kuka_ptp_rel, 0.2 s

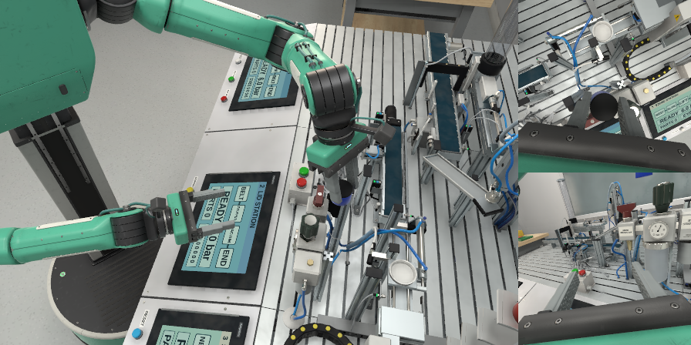R joints 19 3 -60 93 -120 18 -41, 453 264 212, 29 95 -8, 96 -29 -1, 79. L joints 49 54 -31 101 57 -100 -144, 640 428 375, 34 5 -94, 17 -99 1, 39. Torso joints 807. Camera 944 33 1017, -52 35 -78, 56 83 0

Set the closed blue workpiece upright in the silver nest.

L: PTP_REL {A1 3.29, A2 -3.54, A3 -2.09, A4 -9.09, A5 -3.24, A6 2.19, A7 -2.19}
L: GRIP(0.5)
